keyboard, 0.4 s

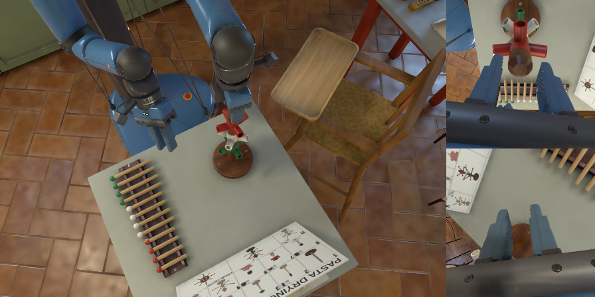R -168 811 342, 21 82 -54, -86 42 30, 25. L 4 713 390, 0 100 0, 32 0 -95, 44. Base. Camera 1859, -3 93 38, 100 3 0

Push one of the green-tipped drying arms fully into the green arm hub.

R> a35 f36 s6 i12 e6 l5 x5 L> d31 r10 w13 l1
